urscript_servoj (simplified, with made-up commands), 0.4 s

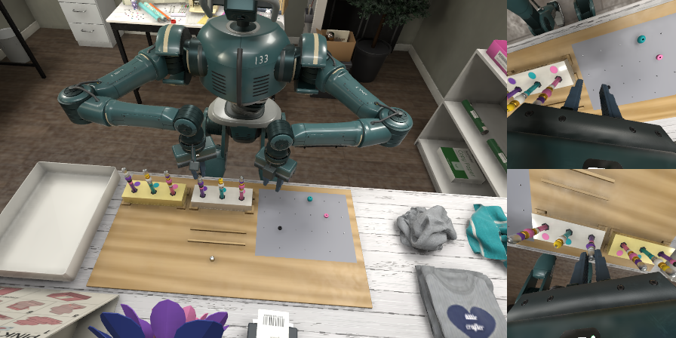R joints 89 37 -87 121 -90 93 57, 359 -104 968, 0 0 -100, 45 -89 0, 13. L joints 85 41 -88 122 -94 91 -126, 361 121 942, 0 -1 -100, 47 88 -1, 32. Torso joints 391. Base. Camera 886 74 1647, -64 -2 -77, -6 100 3
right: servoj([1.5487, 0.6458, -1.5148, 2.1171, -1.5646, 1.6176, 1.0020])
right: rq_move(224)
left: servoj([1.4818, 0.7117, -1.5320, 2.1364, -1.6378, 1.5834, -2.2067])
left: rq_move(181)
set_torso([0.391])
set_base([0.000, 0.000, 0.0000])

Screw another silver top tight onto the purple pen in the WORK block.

right: servoj([1.5591, 0.6460, -1.5312, 2.1167, -1.5623, 1.6048, 1.9829])
right: rq_move(236)
left: servoj([1.4828, 0.7112, -1.5313, 2.1354, -1.6362, 1.5842, -2.2071])
set_base([0.000, 0.000, 0.0001])
